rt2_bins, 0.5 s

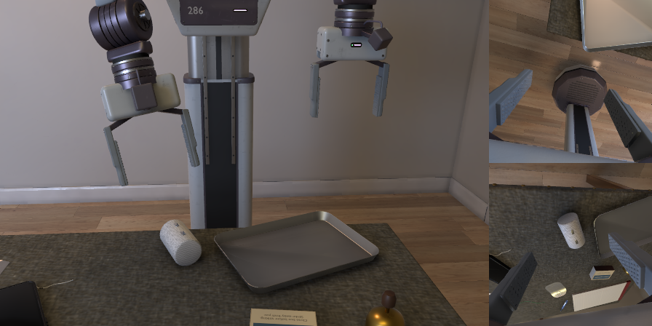R 562 -105 136, 23 21 -95, -31 94 13, 104. L 466 218 203, 0 0 -100, 0 -100 0, 104. Camera 1214 -17 388, -93 7 -35, 7 100 0

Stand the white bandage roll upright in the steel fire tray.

0 133 134 112 136 118 137 0 128 128 128 128 128 128 0
